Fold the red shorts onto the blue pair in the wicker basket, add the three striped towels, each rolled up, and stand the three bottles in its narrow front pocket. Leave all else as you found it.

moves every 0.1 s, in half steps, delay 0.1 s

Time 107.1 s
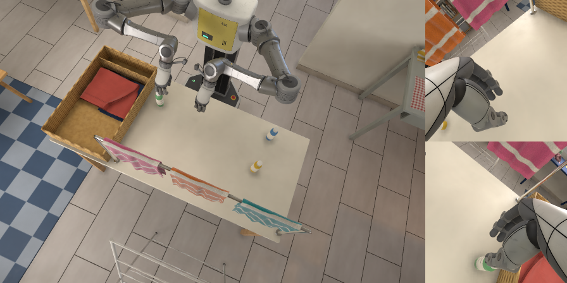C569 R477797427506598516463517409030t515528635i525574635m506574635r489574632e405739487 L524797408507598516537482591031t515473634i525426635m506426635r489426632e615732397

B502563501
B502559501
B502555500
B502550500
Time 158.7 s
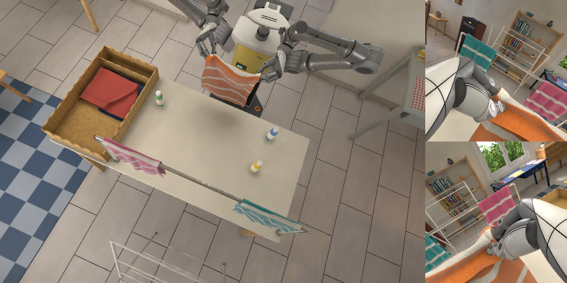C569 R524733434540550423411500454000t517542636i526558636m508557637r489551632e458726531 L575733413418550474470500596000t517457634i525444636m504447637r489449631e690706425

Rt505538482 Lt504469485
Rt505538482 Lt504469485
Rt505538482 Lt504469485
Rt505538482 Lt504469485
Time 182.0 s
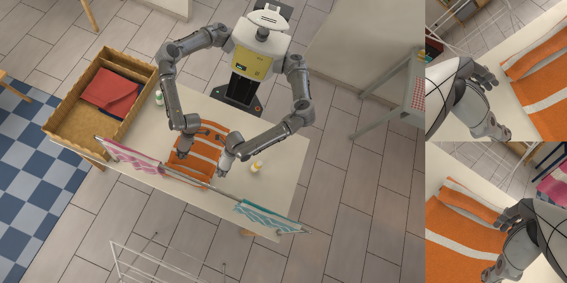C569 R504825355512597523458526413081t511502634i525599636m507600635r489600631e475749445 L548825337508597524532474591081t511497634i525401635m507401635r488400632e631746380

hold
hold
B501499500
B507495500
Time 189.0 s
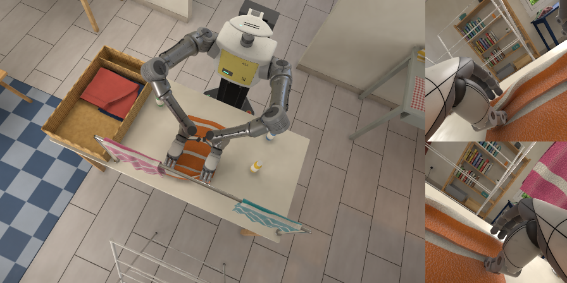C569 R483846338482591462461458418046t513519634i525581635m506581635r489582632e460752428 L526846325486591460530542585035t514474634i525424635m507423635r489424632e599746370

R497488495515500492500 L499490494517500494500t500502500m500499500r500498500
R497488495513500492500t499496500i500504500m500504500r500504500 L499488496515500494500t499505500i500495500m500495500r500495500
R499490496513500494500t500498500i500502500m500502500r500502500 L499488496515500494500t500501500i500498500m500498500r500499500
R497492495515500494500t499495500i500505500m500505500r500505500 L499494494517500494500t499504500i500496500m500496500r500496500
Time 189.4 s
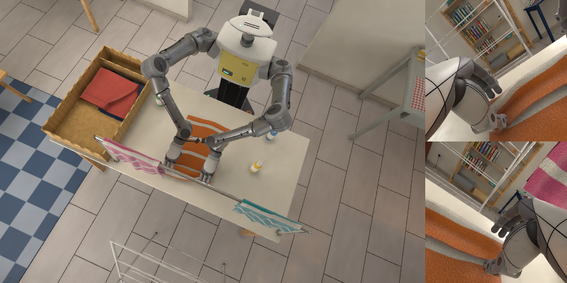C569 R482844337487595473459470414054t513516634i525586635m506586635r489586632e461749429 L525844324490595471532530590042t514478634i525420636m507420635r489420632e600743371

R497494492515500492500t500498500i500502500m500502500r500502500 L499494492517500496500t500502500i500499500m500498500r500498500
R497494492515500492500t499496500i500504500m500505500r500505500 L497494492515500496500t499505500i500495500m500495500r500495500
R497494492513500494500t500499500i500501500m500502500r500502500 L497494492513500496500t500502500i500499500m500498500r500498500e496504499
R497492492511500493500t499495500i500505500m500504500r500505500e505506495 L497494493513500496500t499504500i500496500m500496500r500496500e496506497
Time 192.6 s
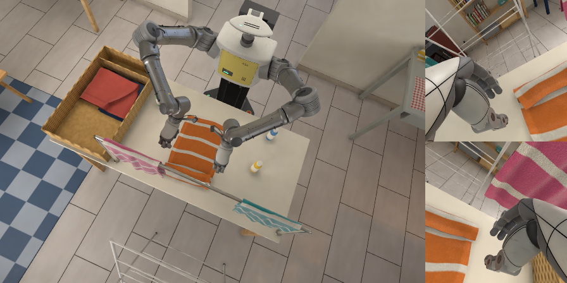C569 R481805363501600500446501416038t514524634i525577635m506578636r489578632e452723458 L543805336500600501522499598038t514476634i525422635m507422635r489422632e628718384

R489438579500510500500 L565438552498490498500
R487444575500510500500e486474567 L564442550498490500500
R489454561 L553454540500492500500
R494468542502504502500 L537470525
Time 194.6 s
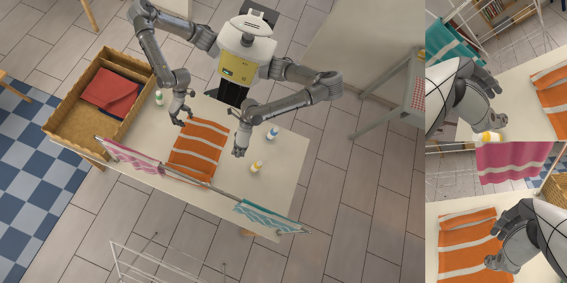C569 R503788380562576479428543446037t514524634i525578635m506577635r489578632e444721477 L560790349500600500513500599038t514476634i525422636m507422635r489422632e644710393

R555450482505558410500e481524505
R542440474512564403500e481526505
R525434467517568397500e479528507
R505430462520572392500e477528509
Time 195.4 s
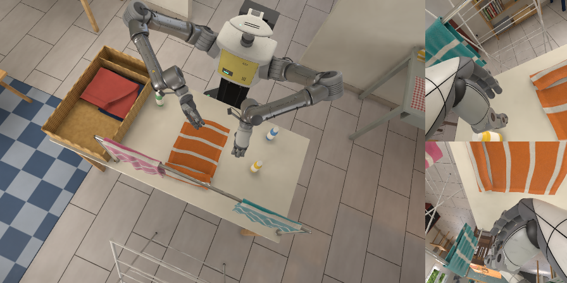C569 R507759362538486409538593502037t514524634i525578635m506577635r489578632e436730482 L560790349500600500513500599038t514476634i525422636m507422635r489422632e644710393

R413484459543582369500
R425496461544576373500
R451504463545568385500
R477510464543560395500
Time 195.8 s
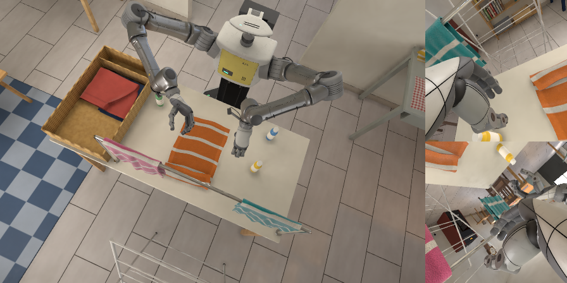C569 R487758352476516404595524480037t514524634i525578635m506577635r489578632e436730480 L560790349500600500513500599038t514476634i525422636m507422635r489422632e644710393

R494516469542558401500e522486461
R501524476544558405500e524484461
R504534484545558409500
R505540493545564411500
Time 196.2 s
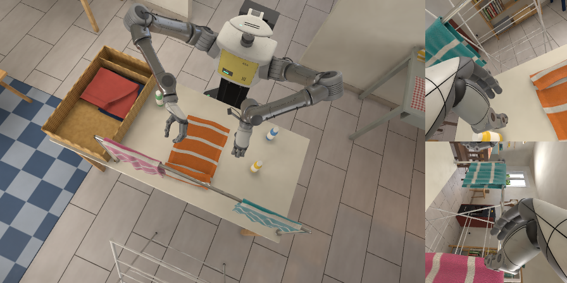C569 R485765347471567432573471439037t514524634i525578635m506577635r489578632e442726473 L560790349500600500513500599038t514476634i525422636m507422635r489422632e644710393

R502542502547574412500
R490542511545584409500e524482475
R479540517540590415500e516488484
R471534522535592424500
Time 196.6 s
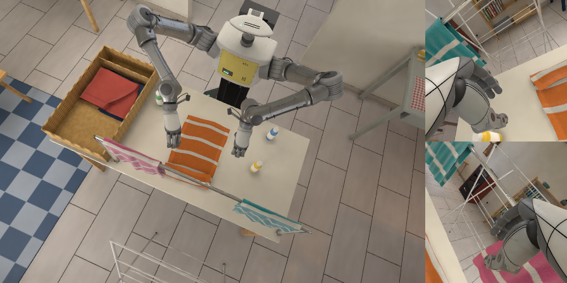C569 R485776349502596471502471404037t514524634i525578635m506577635r489578632e446722468 L560790349500600500513500599038t514476634i525422636m507422635r489422632e644710393

R468532528532590432500
R467530530529588441500
R471528532527586449500
R477528533525582455500
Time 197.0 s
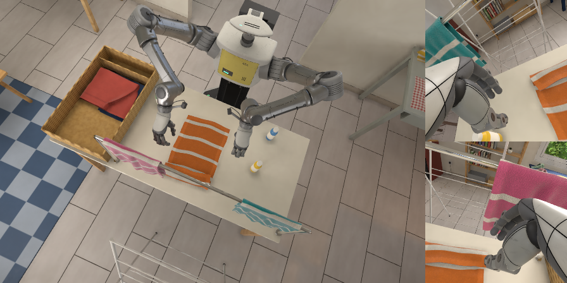C569 R479783355535591480435509425037t514524634i525578635m506577635r489578632e446723468 L560790349500600500513500599038t514476634i525422636m507422635r489422632e644710393

R481528536524576461500
R482526538525570467500
R484522540524566471500e501504490
R488520539523560477500e499506490
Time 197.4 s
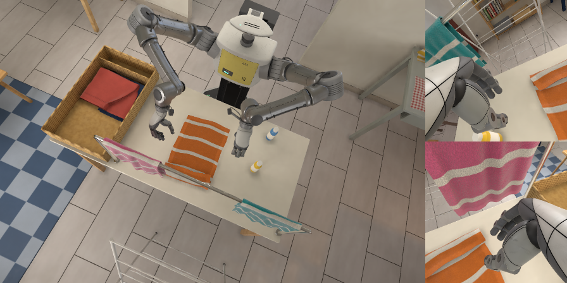C569 R475789362548583471413541474037t514524634i525578635m506577635r489578632e446723468 L560790349500600500513500599038t514476634i525422636m507422635r489422632e644710393

R493518537521554481500e501504490
R495514534518546484500e503504490
R495512532518540488500e501504490
R496508528515534492500e501502490
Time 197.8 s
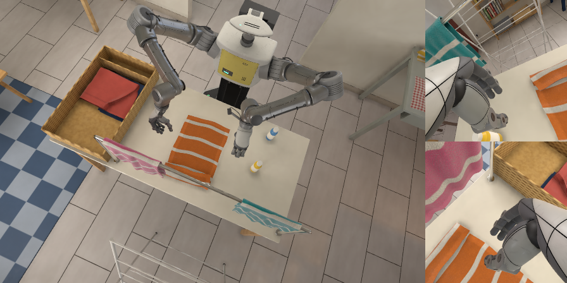C569 R473793369547581464418555515037t514524634i525578635m506577635r489578632e445723468 L560790349500600500513500599038t514476634i525422636m507422635r489422632e644710393

R499506522513526494500e503502490
R499506518509518495500
R500502512507512497500
R501500508504506499500
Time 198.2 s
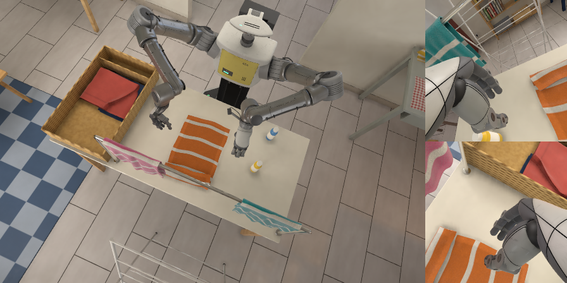C569 R473795373544582463425556534037t514524634i525578635m506577635r489578632e446723468 L560790349500600500513500599038t514476634i525422636m507422635r489422632e644710393

hold
R502498502
hold
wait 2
L497500506502498502500
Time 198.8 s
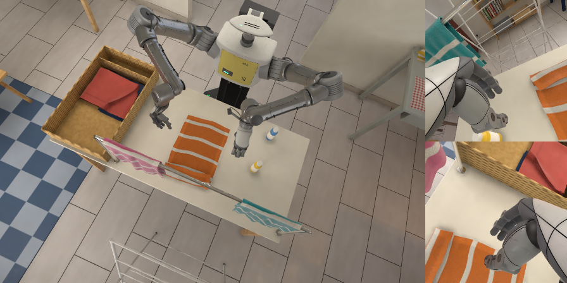C569 R473795374544582463426556536037t514524634i525578635m506577635r489578632e446723468 L560790349500600500513500599038t514476634i525422636m507422635r489422632e644710393

L492502513507496509500e496500497
L485506522512492516500e499502496
L475506531519486523500e501506494
L468506538524480530500e501510492
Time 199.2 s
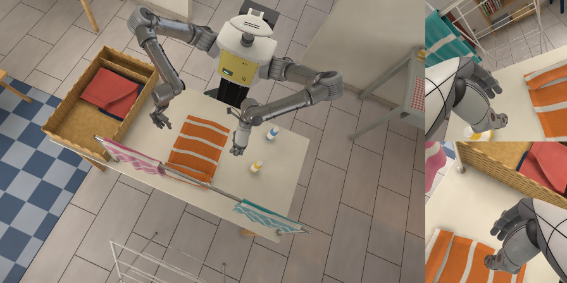C569 R473795374544582463426556536037t514524634i525578635m506577635r489578632e446723468 L556791353489599508507492599038t514476634i525422636m507422635r489422632e644710393

L461502545531474537500e505510491
L454498552538468542500e506512489
L448490553544462547500e508514489
L442480552551454552500e510518487
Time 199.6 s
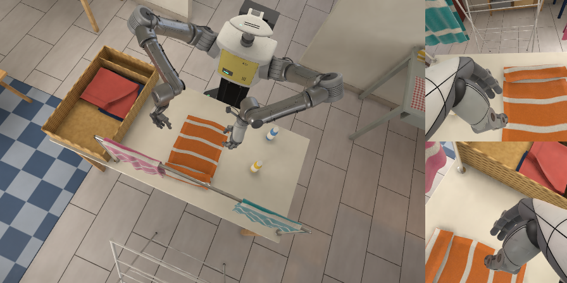C569 R473795374544582463426556536037t514524634i525578635m506577635r489578632e446723468 L544791365456586527489465593038t514476634i525422636m507422635r489422632e645712392

L441468548559446553500e510518485
L440458538567438554500e512520486
L442448526577430555500e514522486
L446440510585424555500e516524484
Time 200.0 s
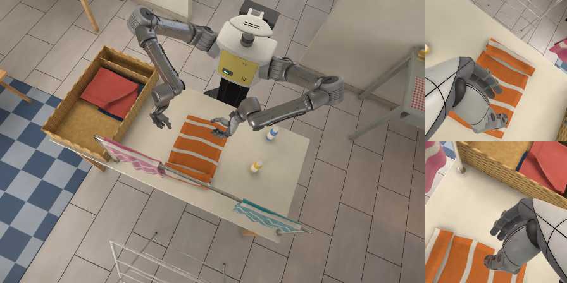C569 R473795374544582463426556536037t514524634i525578635m506577635r489578632e446723468 L528780373415544528477419554038t514476634i525422636m507422635r489422632e647715390

L455436490591418553500e517526482
L466436469600412551500e519528482
L481444449608408550500e519528482
L498458429614404549500
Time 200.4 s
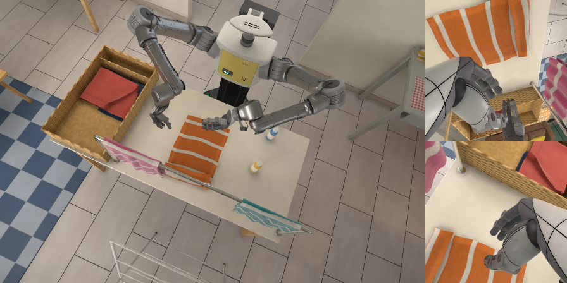C569 R473795374544582463426556536037t514524634i525578635m506577635r489578632e446723468 L520766364402503479503404473038t514476634i525422636m507422635r489422632e651719388

L514474415619402545500
L527494409623400544500
L539514409627398544500
L551534414627396544500
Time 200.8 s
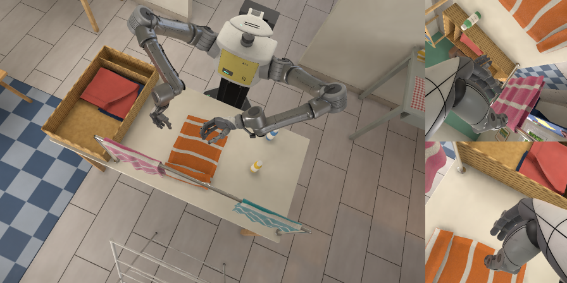C569 R473795374544582463426556536037t514524634i525578635m506577635r489578632e446723468 L526765342440526425568467434038t514476634i525422636m507422635r489422632e655723386

L559550426627394542500
L567564439626392540500
L571576456620390537500
L566578473612390536500
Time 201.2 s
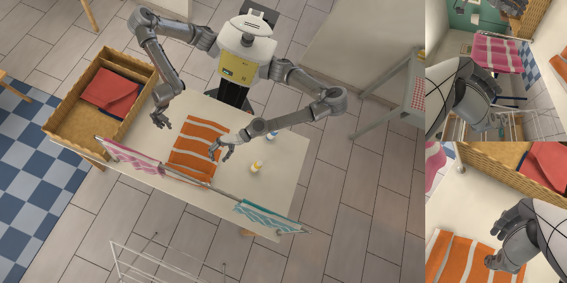C569 R473795374544582463426556536037t514524634i525578635m506577635r489578632e446723468 L542782329481583448596528509038t514476634i525422636m507422635r489422632e657727385

L555564486600392533500
L542546492589396529500
L527524496575402527500e476492497
L514510500565404525500
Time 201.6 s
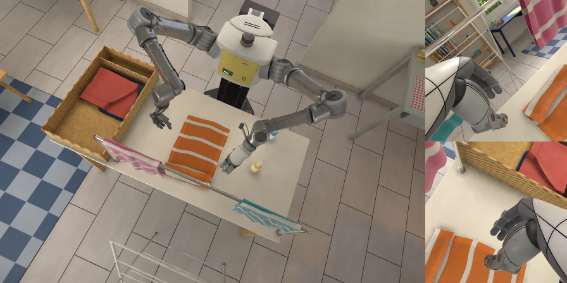C569 R473795374544582463426556536037t514524634i525578635m506577635r489578632e446723468 L551793328479598500549511586038t514476634i525422636m507422635r489422632e656728383

L510502501555408522500
L509500505550414517500
L509500509546418515500
L510502514541422512500
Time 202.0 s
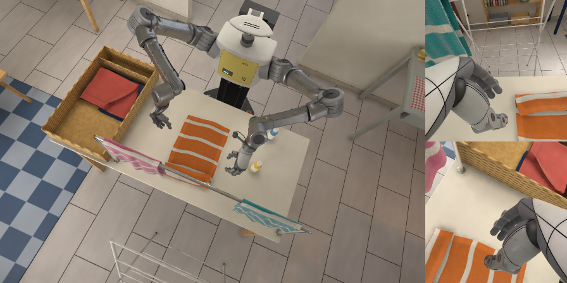C569 R473795374544582463426556536037t514524634i525578635m506577635r489578632e446723468 L552794330457589517486475596038t514476634i525422636m507422635r489422632e652726383

L510502518537426507500
L509502520534432505500
L511500522530440502500
L511500524526446500500e477496495
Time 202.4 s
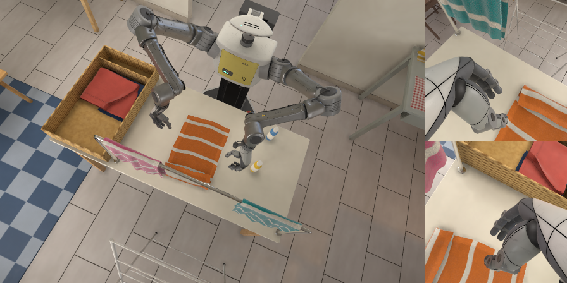C569 R473795374544582463426556536037t514524634i525578635m506577635r489578632e446723468 L554795333444582513444451567038t514476634i525422636m507422635r489422632e647723383

L509500523523452497500e479500493
L509500521519460497500e481500493
L507500519515466496500e482498495
L508500517513472496500
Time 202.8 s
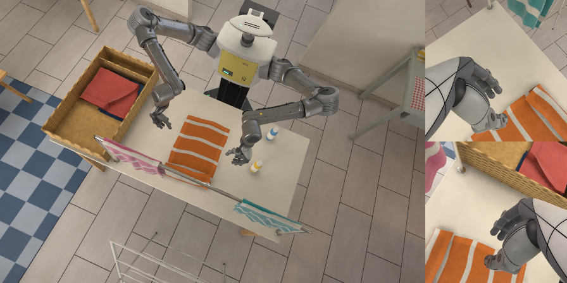C569 R473795374544582463426556536037t514524634i525578635m506577635r489578632e446723468 L556795337442581506426444538038t514476634i525422636m507422635r489422632e645722383

L506498515510480497500
L503498510506488499500
L503498505502494498500
hold
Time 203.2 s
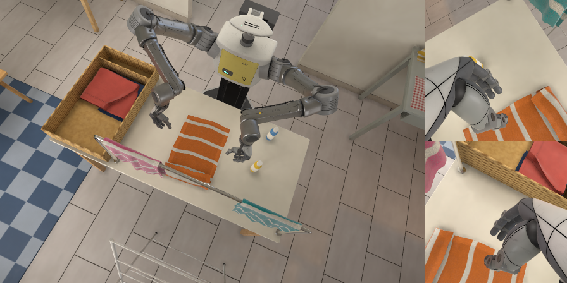C569 R473795374544582463426556536037t514524634i525578635m506577635r489578632e446723468 L556795339443582504422444527038t514476634i525422636m507422635r489422632e643722383

hold
R497512493 L497512493
R493530481498500502500 L492530485500502500500
R491548466498498502500 L488548474498502500500
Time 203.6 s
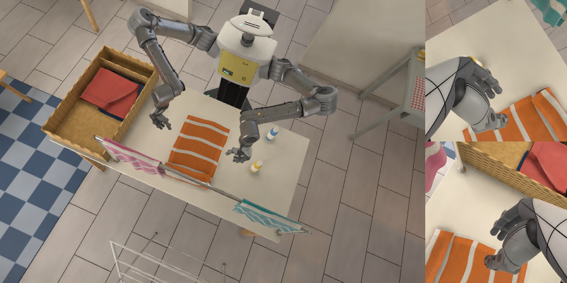C569 R472798372544582463425556536037t514524634i525578635m506577635r489578632e446725466 L556798338443582505422444527038t514476634i525422636m507422635r489422632e642723381

R488558458498498502500 L482560467496502501500
R488562456498498502500 L481564465496504501500
R490562456496498501500 L480562467
R492562456495498503500 L480562469496502501500
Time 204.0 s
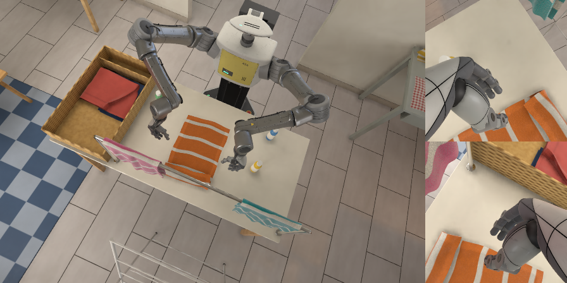C569 R469812362544582463424556534037t514524634i525578635m506577635r489578632e446732456 L551812330443582505422445530038t514476634i525422636m507422635r489422632e636731375

R492562456495498503500 L480562467496502501500
R492562454495496503500e514540447 L479564467e457540476
R495562453495494503500e518542448 L476564468496500501500
R497562453496494501500e518548448 L472560470494498501500
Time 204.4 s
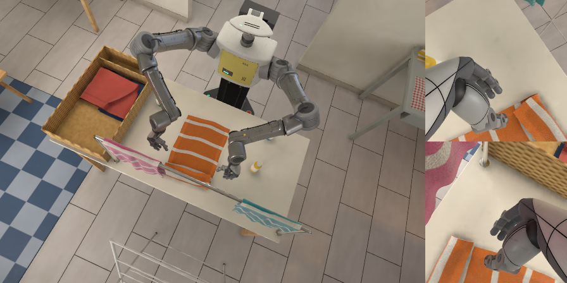C569 R467826351543582463422555530037t514524634i525578635m506577635r489578632e449740445 L546827322443582504423445532038t514476634i525422636m507422635r489422632e628739370

R499560453496492501500 L469560473
R503560452495492503500 L465560475496498499500
R505558450495492503500 L463558475494498501500
R506546460495494503500 L469546479494498501500
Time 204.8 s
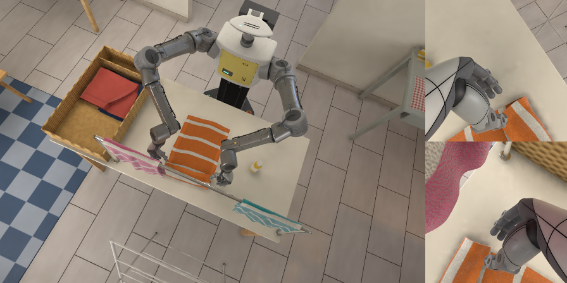C569 R468840340545582464419554524037t514524634i525578635m506577635r489578632e453751435 L539840315443582501422446532038t514476634i525422636m507422635r489422632e618749366

R506532473498496502500 L477532489
R504514488 L488514496
R502502498 L498502500
R500498502498500502500
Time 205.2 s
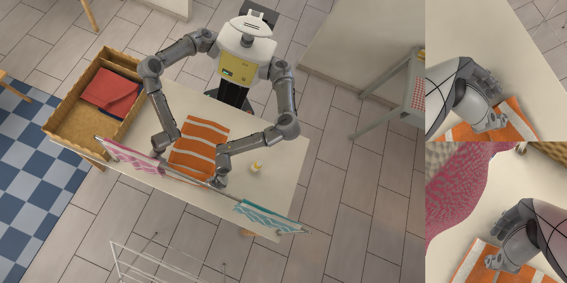C569 R468845336545582465419554522037t514524634i525578635m506577635r489578632e455756432 L535845313443582500422446533038t514476634i525422636m507422635r489422632e614753365

L502498502500498500500
hold
hold
hold
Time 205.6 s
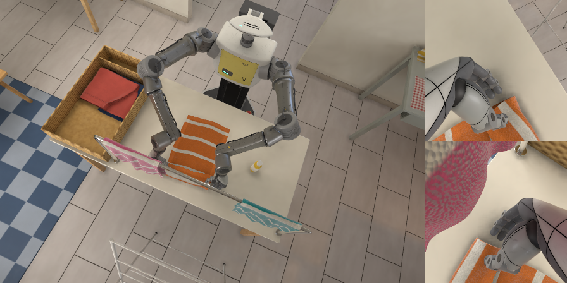C569 R468845336544582464418554521037t514524634i525578635m506577635r489578632e455756432 L535845313443582499422446532038t514476634i525422636m507422635r489422632e614753365

R504498503500494500500
R504500501500488500500
R504504501500482500500
R506506499500476500500
R506504499498474500500e501514492
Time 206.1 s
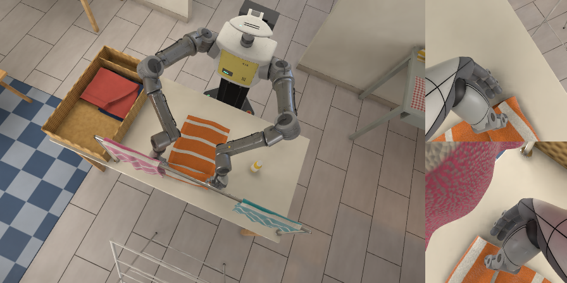C569 R469846336548582469416554512037t514524634i525578635m506577635r489578632e454758432 L535845313443582499422446532038t514476634i525422636m507422635r489422632e614753365

R508502499498476500500
R510500497500478500500
R512500498500480500500
R512498498498488500500
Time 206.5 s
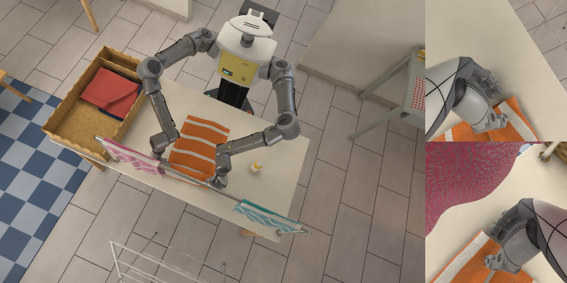C569 R471847335553582479416554497037t514524634i525578635m506577635r489578632e454759431 L535845313443582499422446532038t514476634i525422636m507422635r489422632e614753365

R512498498498494500500
R514498498498496500500
R516498498498496500500
R517498496500496500500
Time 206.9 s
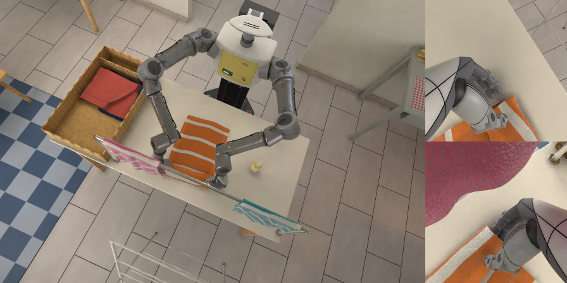C569 R474847334554582480416554492037t514524634i525578635m506577635r489578632e454759430 L535845313443582499422446532038t514476634i525422636m507422635r489422632e614753365

R517496496500496502500
R515496496498496502500
R510498497
hold
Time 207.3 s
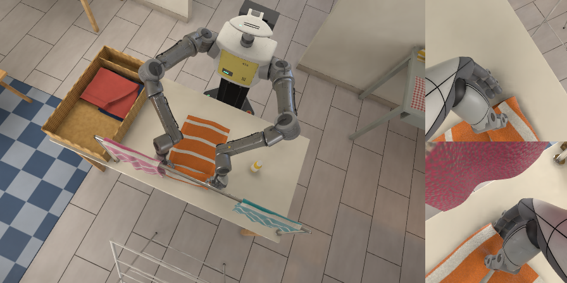C569 R477847333554582482416553489037t514524634i525578635m506577635r489578632e456760429 L535845313443582499422446532038t514476634i525422636m507422635r489422632e614753365

R502498502
hold
hold
R502498502499504496500
R500496502499506492500
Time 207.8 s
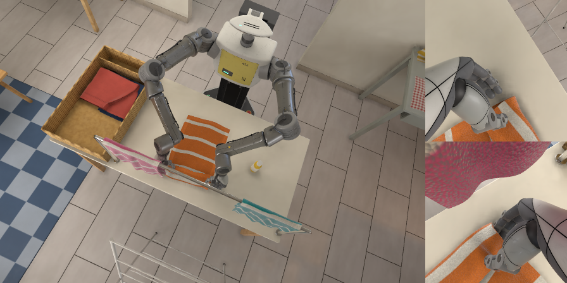C569 R477847333555581481417554490037t514524634i525578635m506577635r489578632e455760429 L535845313443582499422446532038t514476634i525422636m507422635r489422632e614753365

R497496504500510486500
R497496504498514484500
R499498504499514482500
R499498504499514482500
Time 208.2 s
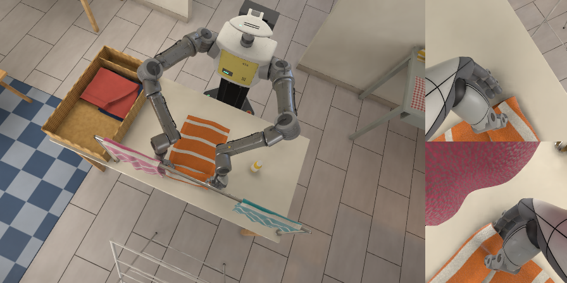C569 R477846333562574475423564497037t514524634i525578635m506577635r489578632e452762431 L535845313443582499422446532038t514476634i525422636m507422635r489422632e614753365

R499498504499516482500
R499496504499516482500e491512505
R499498506499514482500
R499496504499514482500
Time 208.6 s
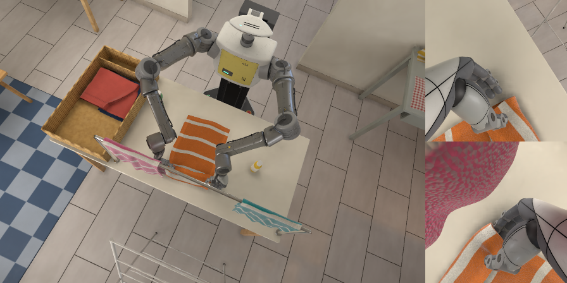C569 R477846333569564466433574504037t514524634i525578635m506577635r489578632e449763434 L535845313443582499422446532038t514476634i525422636m507422635r489422632e614753365

R499496504501514482500
R499496504499514482500
R499498504498512486500
R499498504499508490500
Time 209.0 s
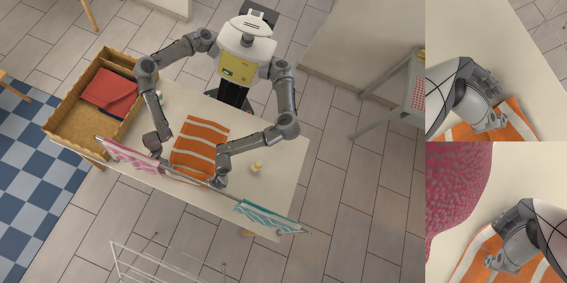C569 R477845333573555458444582510037t514524634i525578635m506577635r489578632e446766437 L535845313443582499422446532038t514476634i525422636m507422635r489422632e614753365

R502498502501504494500
R502498502
hold
hold
Rt500503499i500499500m500499500r500497500
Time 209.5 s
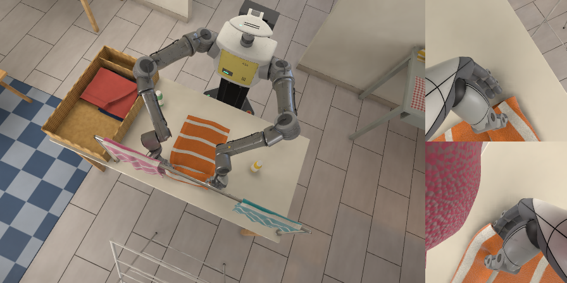C569 R477845333573553457446584512037t514524634i525578635m506577635r489578632e446766437 L535845313443582499422446532038t514476634i525422636m507422635r489422632e614753365

R500500502t501506500i500496500m500496500r500494500
Ri500496500
R499500504i500495500m500496500r500494500
Rt501504500i500495500m500496500r500494500
R499500504t501504500i500495500m500496500r500494500
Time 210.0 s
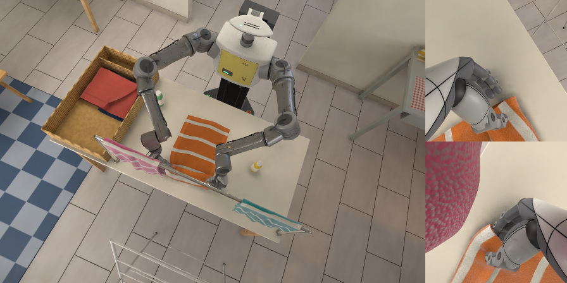C569 R476845333573553457446584512026t515530634i525572635m506573635r489571632e445767437 L535845313443582499422446532038t514476634i525422636m507422635r489422632e614753365

Rt501504500i500495500m500496500r500494500
R500500502t501504500i500495500m500496500r500494500
Rt501504500i500495500m500496500r500494500
R500500502t501505500i500495500m500496500r500494500
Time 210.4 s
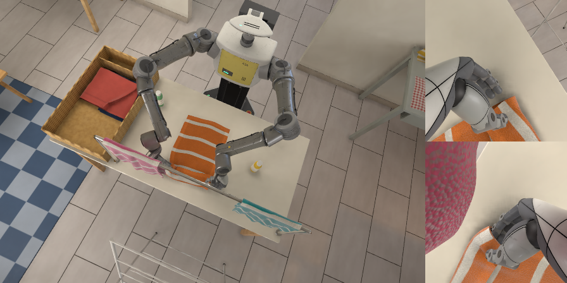C569 R476846333573553457446584512015t516535634i525566635m506567635r489563632e445767437 L535845313443582499422446532038t514476634i525422636m507422635r489422632e614753365

Rt501505500i500495500m500496500r500494499
R499498504t501504500i500495500m500496500r500494499
R499498504t501505500i500495500m500496500r500494500
Rt501504500i500494500m500495500
